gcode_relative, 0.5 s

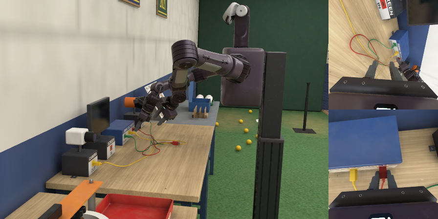R 637 -251 49, 47 0 -88, 0 -100 0, 20. L 448 55 178, 55 -44 -71, 56 -43 71, 36. Base. Camera 106 1804 558, 17 -97 -18, -98 -18 2

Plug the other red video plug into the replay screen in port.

T1 G91 G1 X-1.6 Y0.3 Z3.4 A0.0 B0.0 C0.0 S35.8
T2 G91 G1 X-2.1 Y5.7 Z-2.6 A0.0 B0.0 C0.5 S35.8
M100 (base) -0.4 0.0 0.0
